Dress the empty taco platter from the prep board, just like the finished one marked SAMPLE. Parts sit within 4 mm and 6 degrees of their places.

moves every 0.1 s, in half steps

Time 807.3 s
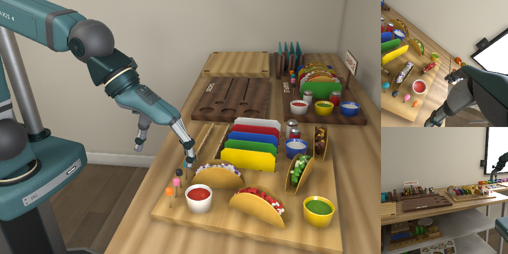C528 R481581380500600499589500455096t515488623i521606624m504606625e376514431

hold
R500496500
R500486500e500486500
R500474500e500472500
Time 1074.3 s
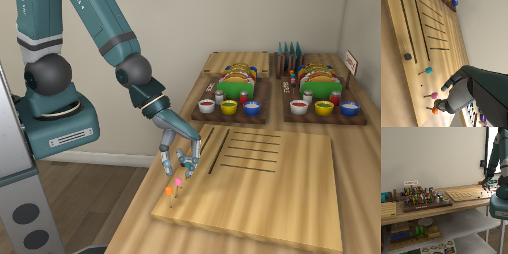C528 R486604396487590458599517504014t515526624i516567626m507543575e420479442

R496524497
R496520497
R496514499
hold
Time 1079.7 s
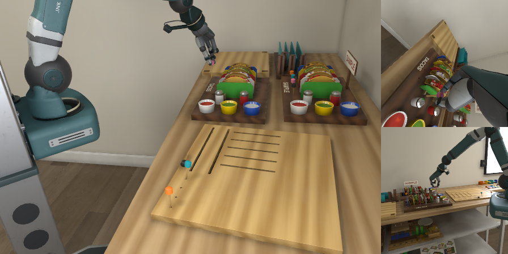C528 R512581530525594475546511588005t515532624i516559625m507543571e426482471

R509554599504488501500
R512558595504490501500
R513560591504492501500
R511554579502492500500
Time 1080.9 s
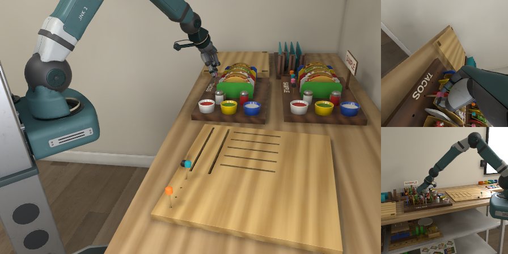C528 R516602556527594480538508592005t515532624i516559625m507543571e442497491

R500512500
R502510500
R500510500
R500508500
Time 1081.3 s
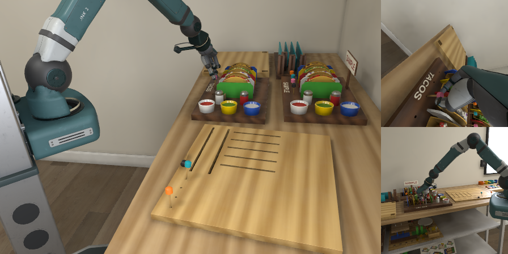C528 R516604556527594481539508592005t515532624i516559625m507543571e442498492

hold
hold
R500500500
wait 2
R496504497
R493508495
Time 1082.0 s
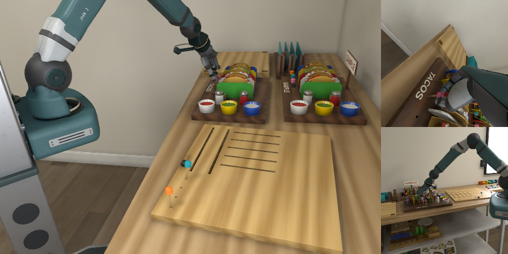C528 R516605556527594481539508592005t515532624i516559625m507543571e443498492

R494510497
R496510497500500500500
R498510498
R498506500
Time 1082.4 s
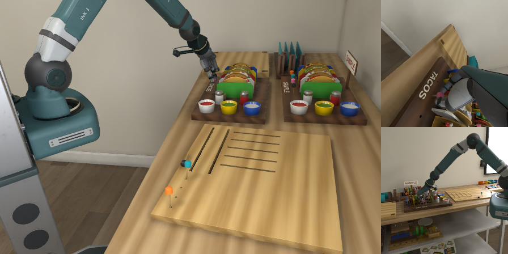C528 R515607556527594481538508592005t515531624i516560625m507543571e443498492

R500504500
hold
hold
hold
Rt501497500i500501500m500500499
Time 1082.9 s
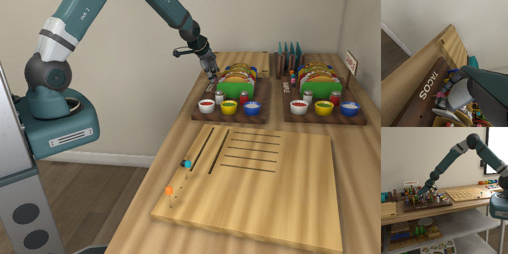C528 R515607556527594481538508592005t515531624i516559625m507543571e443498492

hold
Rt501497501
Rt500497500i500501500
Rt499497500
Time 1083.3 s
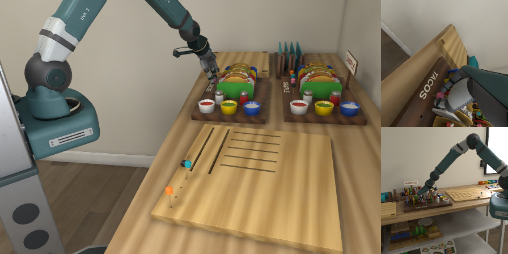C528 R515607556527594481538508592009t516528625i516560625m507544570e443498492

hold
Rt499497500
Rt499497500i500501500
Rt499497500
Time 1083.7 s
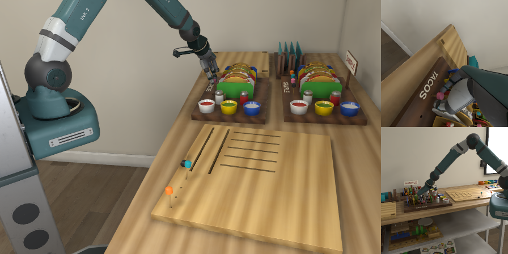C528 R515607556527594481538508592013t515525625i516561625m507544570e443498492

Rt499497500
Rt499497500
Rt500497500
Rt501504500i499506500m500499503
hold
Rm500500502
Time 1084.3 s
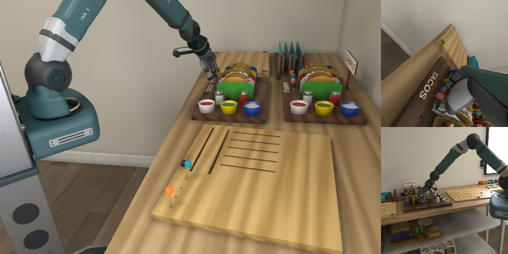C528 R515607556527594481538508592015t515524625i515565625m507543573e443498492

R500496500m500501502
R500490500i500501500
R500482500
R499476496
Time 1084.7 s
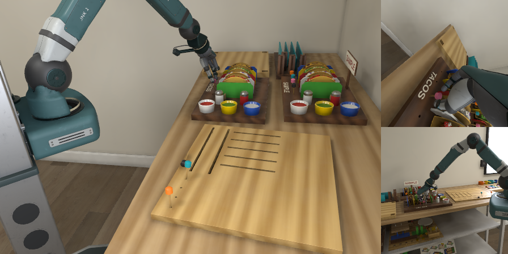C528 R515605556527594481538508592015t515526625i515568625m507544574e442497492

R495470481500502500500
R493468460500506502500
R490474431500510502500
R487484409500514502500
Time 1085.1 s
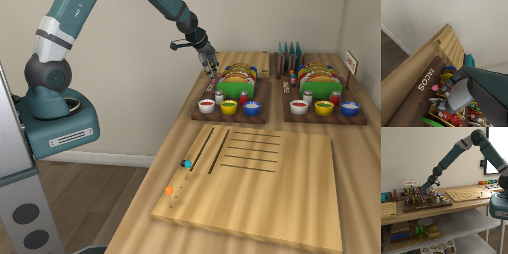C528 R514599547525595480542508590015t515526625i515568625m507544574e438492485

R485492398499516504500
R485498396499518504500
R486500394499518504500
R486500394499520504500
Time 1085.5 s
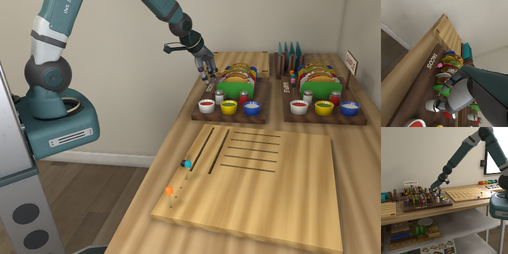C528 R510598525520595477554509584015t515526625i515568625m507544574e432485475

R486500394499520504500
R486500392497522504500
R488500392499522504500
R488500392499524504500
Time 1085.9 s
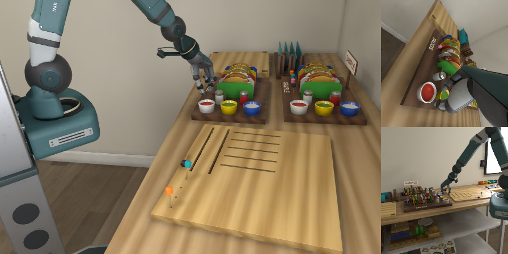C528 R506598502514596474566510574015t515526625i515568625m507544574e426481466

R486500390499526504500
R486500390499526504500
R488500390499528504500
R488500390499528504500
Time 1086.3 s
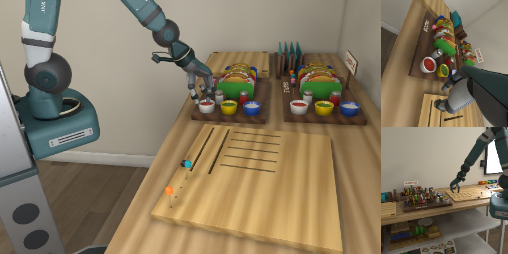C528 R502598480506596473580512559015t515526625i515568625m507544574e420479459

R486500390499530504500
R487500388500532502500
R487500386500532502500
R487502388499532504500
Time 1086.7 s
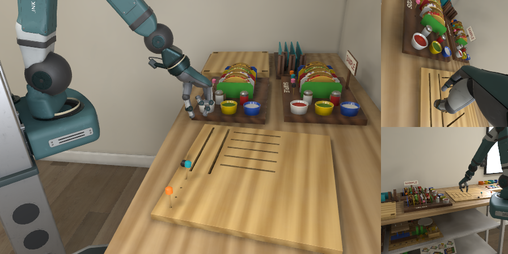C528 R498598460499596473590513542015t515526625i515568625m507544574e415478454

R487502388499534504500
R485504386500534502500
R483506385500534502500
R485506386500534502500
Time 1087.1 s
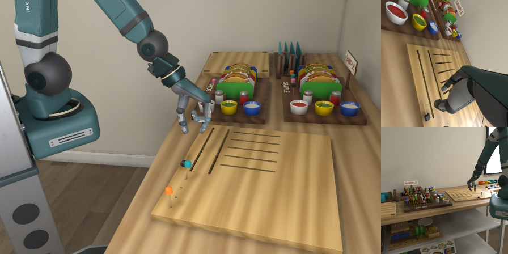C528 R494599434489596476598515515015t515526625i515568625m507544574e415478451

R486508390500532502500
R485508400500528502500
R489506421500520502500
R491504446500514502500
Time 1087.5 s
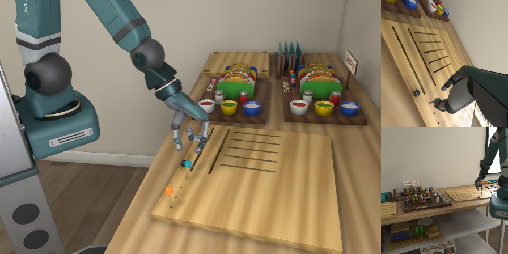C528 R492601417484596479599516496015t515526625i515568625m507544574e418478446

R495502471
R498500487
hold
hold
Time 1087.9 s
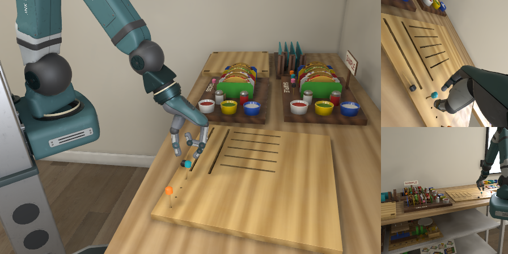C528 R491601412482596480598517492015t515526625i515568625m507544574e419479445

R500500498500498502500
R502500500499494504500
R504500503497492504500
R504500503497490506500
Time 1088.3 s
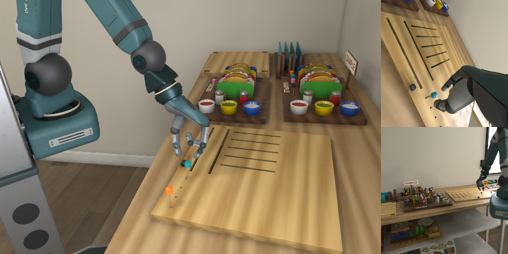C528 R491601412481596478598519495015t515526625i515568625m507544574e419479445

R504502503497488506500
R506502501497488506500
R504500501497490506500
R502502502499494504500
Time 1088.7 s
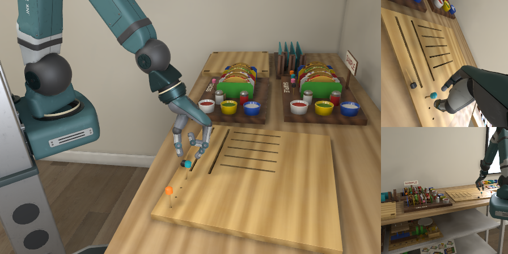C528 R492601412479594475597522502015t515526625i515568625m507544574e421479445

R500508502500496502500
R500514500
R498520498
R494524497500502500500
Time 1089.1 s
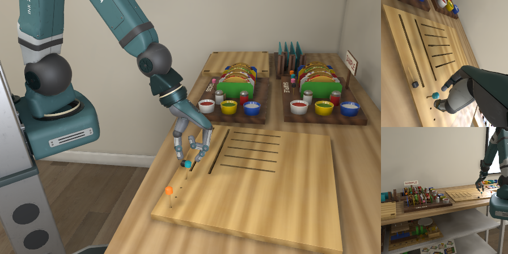C528 R492604412478594474597524505015t515526625i515568625m507544574e423480444

R496522497
R496516499
R498508500
hold
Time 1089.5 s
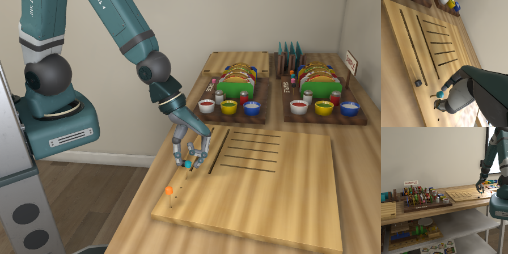C528 R491608411478594474597524504015t515526625i515568625m507544574e426481442

hold
Rt500506500i500495500
hold
Rt500506500i500495500
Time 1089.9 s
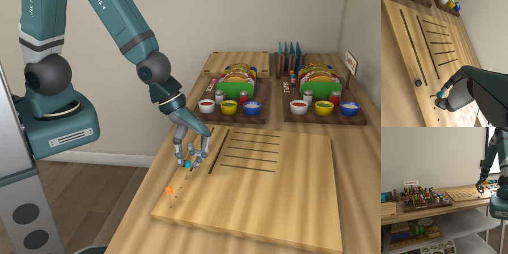C528 R491608411478594474597524504008t515531625i515564625m507544574e426481442

Rt500505500i500495500
Rt500505500i501495500
Rt500503500i501494500
Rt500503499i500497499m500500499
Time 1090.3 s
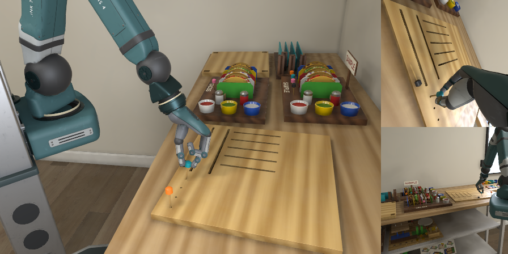C528 R491608411478594474597524504004t515533625i516560626m507544574e426481442

Rm500500498
R500500500m500500497
R502496500
R502490500
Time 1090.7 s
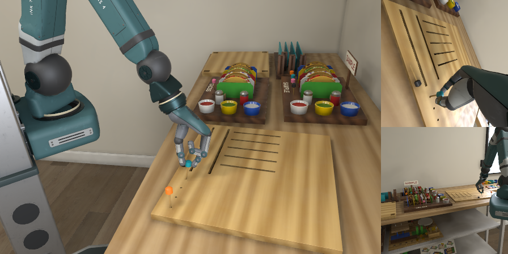C528 R491607411478594474597524504004t515533625i515561626m507544572e426481443

R502482502
R504476503
R506472503500498500500
R506468503
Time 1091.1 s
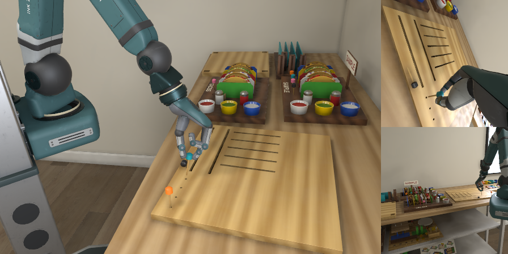C528 R492602412478594474597524505004t515533625i515561626m507544572e422480444

R504472503
R504480503
R502490500
hold
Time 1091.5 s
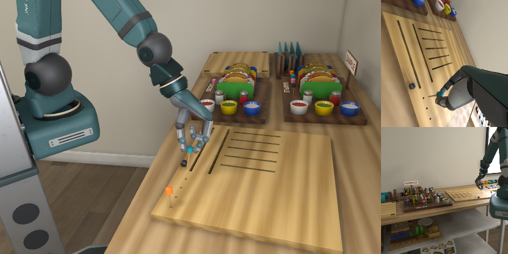C528 R492598412478594474597524505004t515533625i515561626m507544572e419479446

hold
R500500500
R502500502
R503494517500496500500
R504488533500492500500
R508478560500486498500
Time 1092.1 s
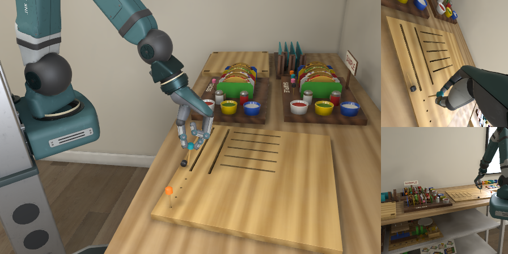C528 R493597416479594473597524508004t515533625i515561626m507544572e418478447

R514472582502480498500
R516470596502478498500
R518470605502476498500
R518474609502474498500
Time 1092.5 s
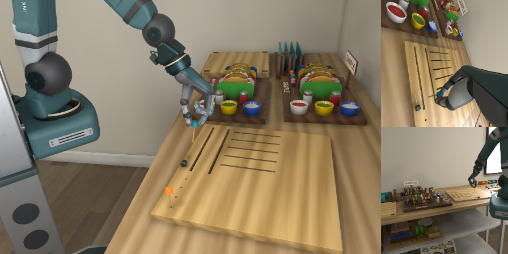C528 R496590435485595471594522524004t515533625i515561626m507544572e411477452

R517478613502474498500
R519482615504474499500
R519486615504476499500
R519494615504476499500
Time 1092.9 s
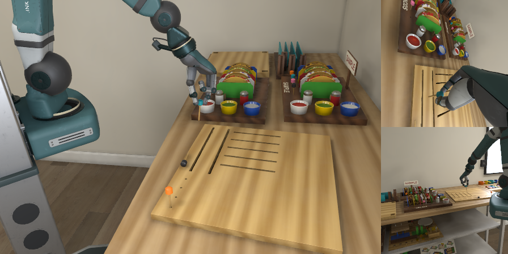C528 R501586458492595471588520542004t515533625i515561626m507544572e410477454

R519498615504476499500
R516500616504476499500
R516500616504478499500
R516500616504480499500
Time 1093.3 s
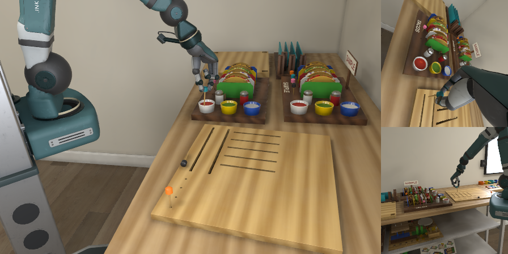C528 R505586478497596471581519556004t515533625i515561626m507544572e416478458

R516500616504480499500
R515500614504482499500
R515502614504484499500
R517502615504484499500
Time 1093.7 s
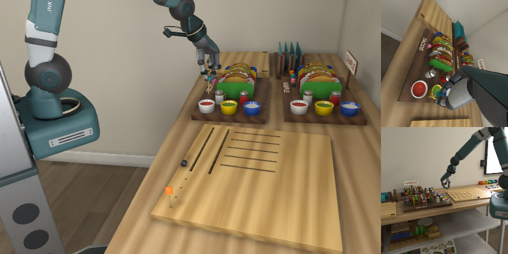C528 R509586505502597474571517569004t515533625i515561626m507544572e424480465

R517500615504484501500
R517500615504486501500
R517502613504488499500
R516502610504490499500
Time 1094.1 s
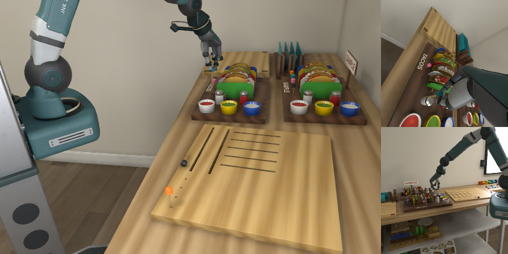C528 R514586529504597476563516576004t515533625i515561626m507544572e432485475

R516500610504490499500
R516502610504490499500
R517508611504492499500
R516522606504492501500
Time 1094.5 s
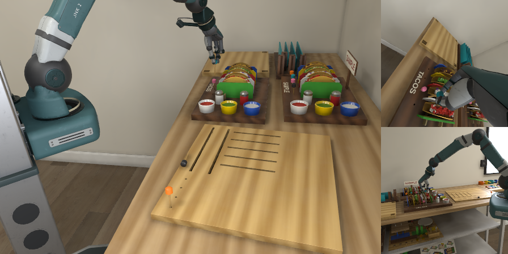C528 R518586552506598479557514581004t515533625i515561626m507544572e440493487

R514536596504494501500
R510550569504496499500
R506558536t501503499m500500499
R502548514
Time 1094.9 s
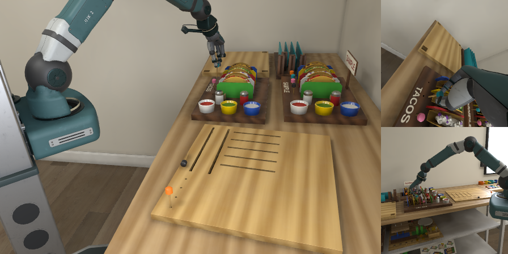C528 R520596567506598481554513583004t515533625i515561626m507544571e446503496

R499534504
R498516500500500500500
hold
R500500500
hold
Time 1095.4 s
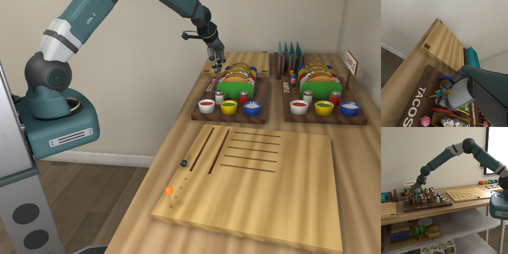C528 R520601568506598481554512583004t516534624i515561626m507544571e447505498

hold
hold
R500506498502500498500
R500512498505502497500
R500512498
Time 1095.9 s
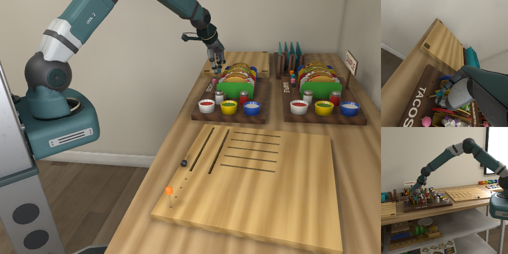C528 R520602568507598483555510583004t516534624i515561626m507544571e447505498

R500510500
R500510500
R500508500
hold
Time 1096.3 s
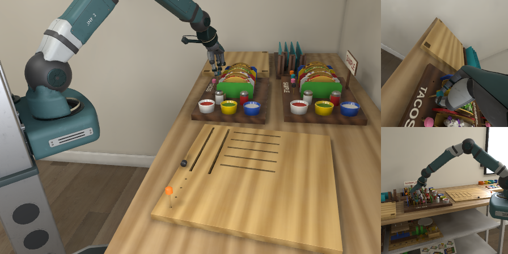C528 R520604568507598483555510583004t516533624i515561626m507544571e448506498

hold
hold
R496504497
R494508497
R494508497
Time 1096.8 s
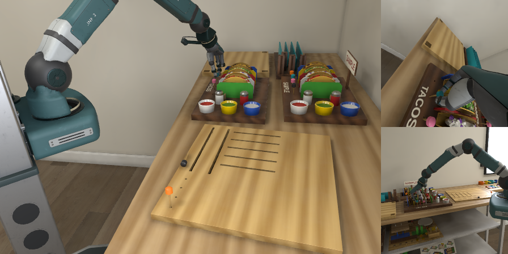C528 R520605567507598483555510583004t516533624i515561626m507544571e447506498

R496508497
R498508498
R500508500
R500504500
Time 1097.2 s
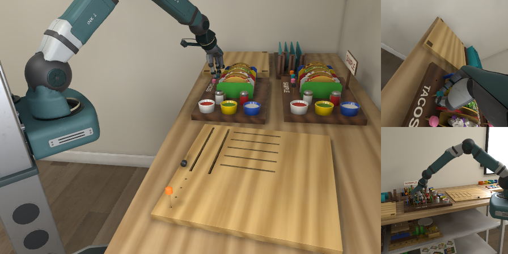C528 R519607567508598483555510583004t516533624i515561626m507544571e448506498

hold
hold
Rt500497500i500501500
hold
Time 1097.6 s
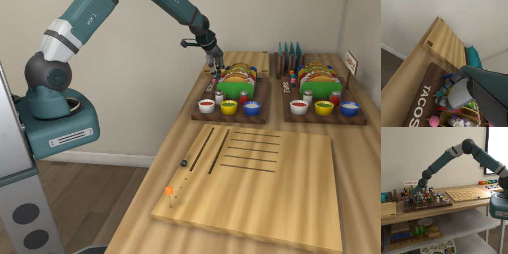C528 R519607567508598483555510583004t516533624i515561626m507544571e448506498

Rt500497501
Rt500497500i500501500
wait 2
Rt499497500
Rt499497500i500501500
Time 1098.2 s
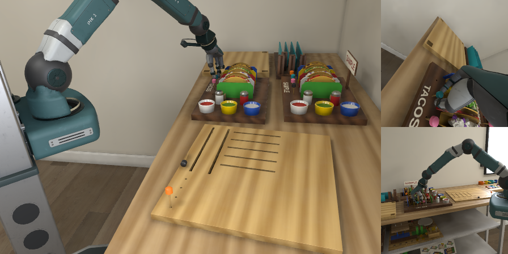C528 R519607567507598483555510583010t515528625i515562626m507544571e448506498

Rt499497500
Rt499497500
Rt499497500
Rt499497500i500501500
Rt501501500i500505500m499499503
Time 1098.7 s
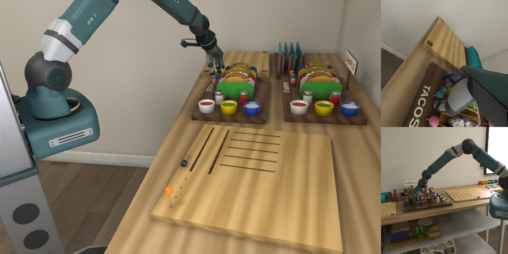C528 R519607567507598483555510583015t514523625i516563626m507544571e448506498

hold
Rm500500502
Rm500501501
hold
R500496500m500500501
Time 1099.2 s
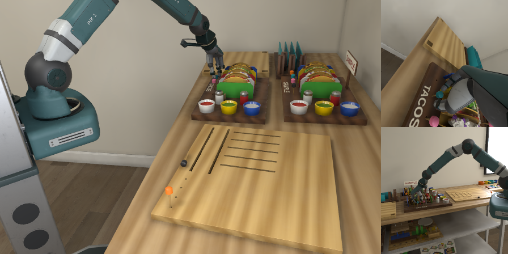C528 R519607567507598483555510583015t515525625i516568626m506544574e448506498

R500492500
R500484500
R499476496
R494472475500502498500
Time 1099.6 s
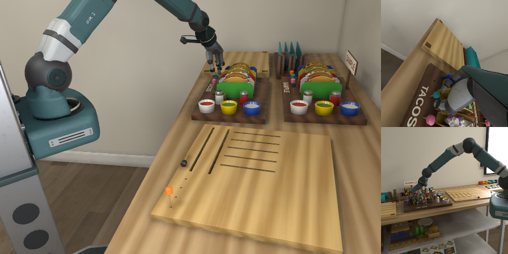C528 R519604567508598483555510583015t515525625i516568626m506543574e447504497

R490470452
R486464431500504498500
R482458416500506498500
R481454409498506498500
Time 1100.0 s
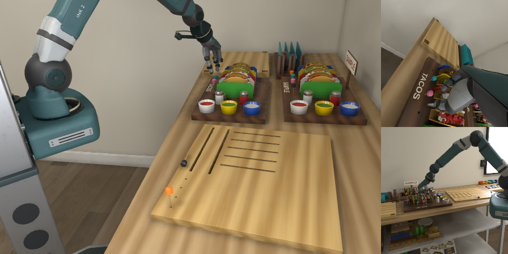C528 R515595550510598484558508581015t515525625i516568626m506543574e440494488

R484454406498506498500
R488460403498510498500
R491466401498510498500
R493472397498512498500
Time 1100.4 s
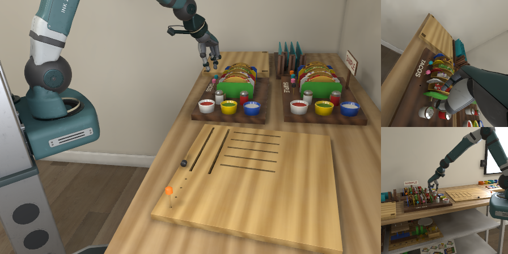C528 R512587532511598482563507577015t515525625i516568626m506543574e431485475

R498476396498514498500
R502484395498514498500
R507490392496516497500
R511494390496518497500
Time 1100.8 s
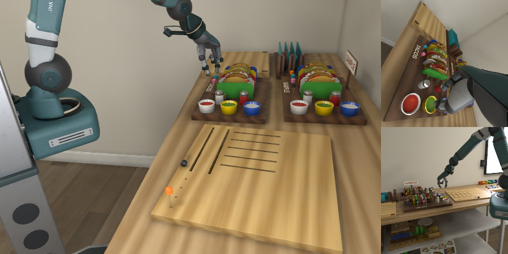C528 R512583507511597480573506568015t515525625i516568626m506543574e423480465

R511498390496520497500
R509500390496520497500
R505500389496520497500
R497500390497520495500
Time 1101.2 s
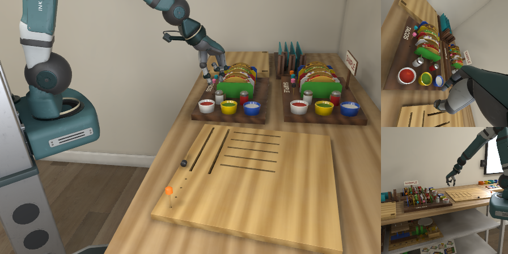C528 R512583484510597477582505556015t515525625i516568626m506543574e417478459

R490500391497520495500
R483500389496520497500
R478500391496520497500
R470500393496522497500
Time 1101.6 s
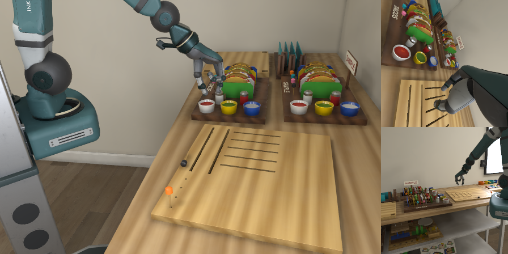C528 R509583465509596474589503545015t515525625i516568626m506543574e410477455

R461500396496522499500
R455500399494522499500
R452502400494522497500
R453506398494524497500
